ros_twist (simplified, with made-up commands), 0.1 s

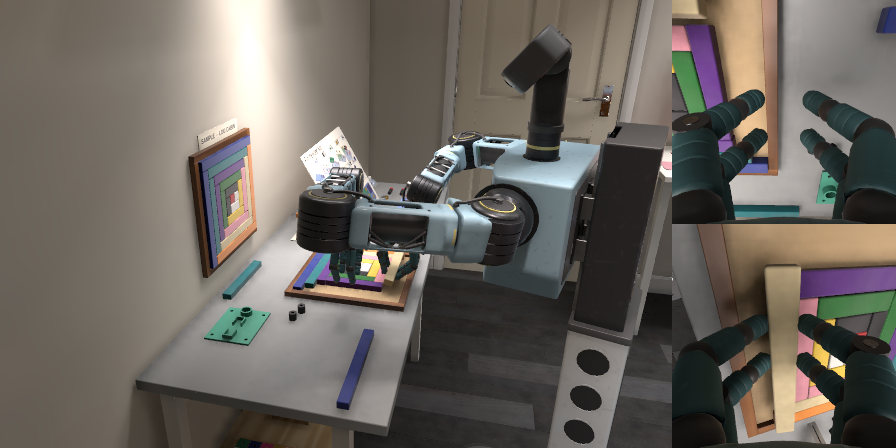R 377 -27 51, 30 9 -95, 91 27 31, 20, tips 19 -18 131, 19 18 131, -19 18 131, -19 -18 131. L 424 120 91, 0 0 -100, -30 96 0, 29, tips 18 22 131, 19 -23 132, -19 -22 131, -19 22 131. Base. Camera -154 1069 675, 50 -78 -38, -85 -53 -1

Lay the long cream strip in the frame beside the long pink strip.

right_twist: {linear: {x: 0.000, y: -0.002, z: -0.016}, angular: {x: 0.00, y: 0.00, z: 0.00}}
right_gripper: {position: 0.005}
right_thumb: {thumb_x: 0.000, thumb_y: 0.000, thumb_z: 0.000}
right_index: {index_x: 0.000, index_y: 0.000, index_z: 0.000}
right_middle: {middle_x: 0.000, middle_y: 0.000, middle_z: 0.000}
right_ring: {ring_x: 0.000, ring_y: 0.000, ring_z: 0.000}
left_twist: {linear: {x: 0.000, y: 0.000, z: 0.000}, angular: {x: 0.00, y: 0.00, z: 0.00}}
left_gripper: {position: 0.029}
left_thumb: {thumb_x: 0.000, thumb_y: 0.000, thumb_z: 0.000}
left_index: {index_x: 0.000, index_y: 0.000, index_z: 0.000}
left_middle: {middle_x: 0.000, middle_y: 0.000, middle_z: 0.000}
left_ring: {ring_x: 0.000, ring_y: 0.000, ring_z: 0.000}
cmd_vel: {linear: {x: 0.000, y: 0.000}, angular: {z: 0.00}}
